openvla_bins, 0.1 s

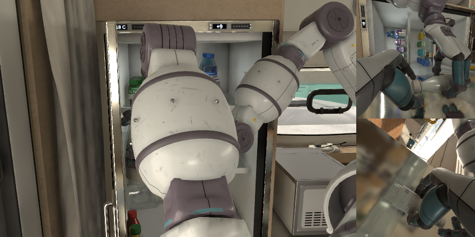R -96 83 770, -98 -6 18, -19 23 -96, 48, tips 22 24 153, 30 92 155, 6 93 154. L -97 -6 746, -66 54 51, -48 22 -85, 31, tips 21 -23 153, 21 -94 154, 9 -54 91. Camera 498, -1 -98 -22

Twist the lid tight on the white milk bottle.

128 128 128 128 128 128 72 128 128 128 128 128 128 128 128 128 128 127 129 129 112 124 66 128 128 128 128 128 128 128 128 128
